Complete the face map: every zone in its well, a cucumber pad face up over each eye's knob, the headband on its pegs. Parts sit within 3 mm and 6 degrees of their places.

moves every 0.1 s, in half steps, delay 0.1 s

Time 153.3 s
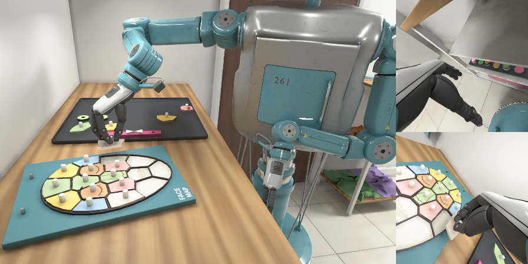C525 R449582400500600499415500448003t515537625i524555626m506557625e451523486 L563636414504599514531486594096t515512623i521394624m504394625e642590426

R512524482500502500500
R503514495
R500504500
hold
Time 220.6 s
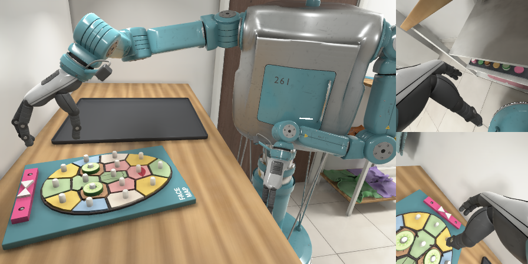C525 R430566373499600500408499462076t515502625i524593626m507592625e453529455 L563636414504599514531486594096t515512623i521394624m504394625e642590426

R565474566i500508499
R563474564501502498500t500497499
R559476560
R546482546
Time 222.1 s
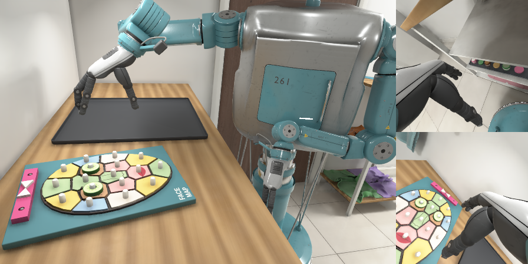C525 R451557394500600500407500463096t515488623i524606624m507606625e450524471 L563636414504599514531486594096t515512623i521394624m504394625e642590426

hold
hold
hold
hold
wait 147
done
